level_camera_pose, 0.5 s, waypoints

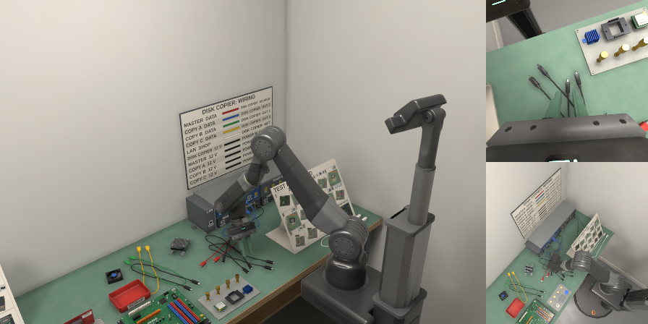R -28 1130 1436, 20 91 -38, -89 0 -45, 21. Base. Camera 1189, -2 44 90, 100 4 0
R493783609520591462411500455021 B500500500

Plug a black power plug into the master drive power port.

R494793606517591461409500459021
